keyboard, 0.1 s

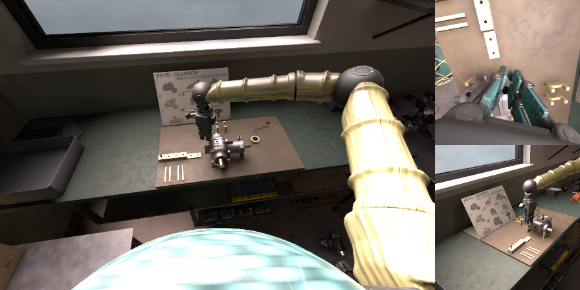R -57 612 597, 0 100 0, 30 0 96, 13. Base. Head -2 49. Camera 735, 0 75 66, 100 0 0

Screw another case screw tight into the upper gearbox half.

> d6 s2 x1
